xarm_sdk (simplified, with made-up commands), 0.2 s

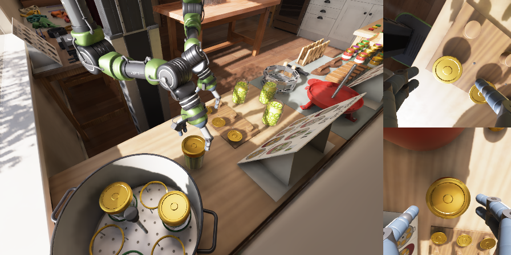R 480 -90 164, 0 0 -100, -98 -18 0, 95, tips 0 -57 145, 12 55 147, -12 55 147. L 282 143 80, 0 0 -100, 91 42 0, 94, tips 0 56 145, 12 -55 146, -12 -55 146. Base. Camera 787 -332 641, -54 41 -73, 62 79 -2
right.set_servo_cartesian([480.3, -89.7, 163.9, -180.0, -0.1, -79.8])
right.set_gripper_position(641)
right.move_thumb(0.0, -56.8, 145.1)
right.move_index(11.5, 55.4, 146.9)
right.move_middle(-11.5, 55.4, 146.7)
left.set_servo_cartesian([282.2, 143.1, 79.9, -180.0, 0.1, 114.7])
left.set_gripper_position(633)
left.move_thumb(0.0, 56.3, 145.0)
left.move_index(11.5, -54.6, 146.5)
left.move_middle(-11.5, -54.8, 146.2)
base.move(0.0, 0.0, 0.0)

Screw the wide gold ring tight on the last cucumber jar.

right.set_servo_cartesian([480.1, -89.6, 164.0, -180.0, -0.1, -79.8])
right.set_gripper_position(644)
right.move_thumb(0.0, -57.0, 145.1)
right.move_index(11.5, 55.8, 146.8)
right.move_middle(-11.5, 55.6, 146.6)
left.set_servo_cartesian([282.0, 143.2, 77.2, -179.9, 0.0, 114.7])
left.set_gripper_position(634)
left.move_thumb(0.0, 57.1, 145.0)
left.move_index(11.5, -54.7, 146.4)
left.move_middle(-11.5, -54.5, 146.2)
base.move(0.1, 0.0, 0.0)
